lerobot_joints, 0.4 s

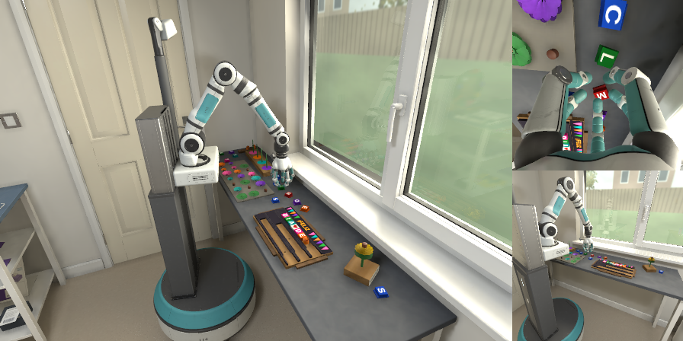R joints 0 25 123 -1 32 35, 494 2 61, 0 -1 -100, 83 -56 0, 39, tips 0 -28 146, 26 -9 146, 16 22 146, -16 22 146, -26 -9 147. Torso joints 647. Base. Camera 253 -1343 776, 7 90 -42, 99 -10 -6
{"j1.pos": -0.4, "j2.pos": 25.4, "j3.pos": 122.8, "j4.pos": -0.7, "j5.pos": 31.8, "j6.pos": 34.9, "grip.pos": 25, "thumb_x.pos": 0.0, "thumb_y.pos": -27.7, "thumb_z.pos": 146.4, "index_x.pos": 25.9, "index_y.pos": -8.6, "index_z.pos": 146.4, "middle_x.pos": 16.4, "middle_y.pos": 22.2, "middle_z.pos": 146.5, "ring_x.pos": -16.0, "ring_y.pos": 22.2, "ring_z.pos": 146.2, "little_x.pos": -26.1, "little_y.pos": -8.6, "little_z.pos": 146.7, "t1.pos": 647.1, "forward.pos": 0.0, "left.pos": 0.0, "turn_left.pos": 0.0}

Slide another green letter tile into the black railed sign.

{"j1.pos": -5.7, "j2.pos": 28.0, "j3.pos": 122.4, "j4.pos": 0.0, "j5.pos": 29.4, "j6.pos": 40.4, "grip.pos": 25, "thumb_x.pos": 0.0, "thumb_y.pos": -27.8, "thumb_z.pos": 146.4, "index_x.pos": 25.7, "index_y.pos": -8.7, "index_z.pos": 146.6, "middle_x.pos": 16.6, "middle_y.pos": 22.2, "middle_z.pos": 146.5, "ring_x.pos": -16.0, "ring_y.pos": 22.3, "ring_z.pos": 146.2, "little_x.pos": -26.1, "little_y.pos": -8.7, "little_z.pos": 146.6, "t1.pos": 647.1, "forward.pos": 0.0, "left.pos": -0.1, "turn_left.pos": 0.0}
